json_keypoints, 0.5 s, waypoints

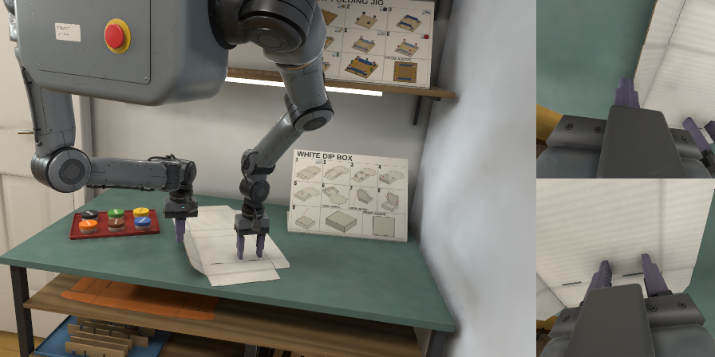R 455 -50 14, 0 0 -100, 67 -74 0, 50. L 387 155 42, -1 1 -100, 68 -74 -1, 0. Base. Camera -578 -496 603, 89 35 -30, 39 -92 8
{"right": {"points": [455.2, -49.8, 133.8, 432.0, -23.9, 13.8, 478.9, -75.5, 13.8]}, "left": {"points": [388.3, 154.7, 161.8, 393.7, 148.1, 41.7, 380.2, 162.8, 41.9]}, "base": [0.0, 0.0, 0.000]}

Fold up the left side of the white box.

{"right": {"points": [453.0, -49.9, 127.8, 429.4, -23.9, 7.9, 476.4, -75.6, 7.8]}, "left": {"points": [421.9, 117.8, 172.6, 428.1, 110.7, 52.5, 414.4, 125.7, 52.6]}}
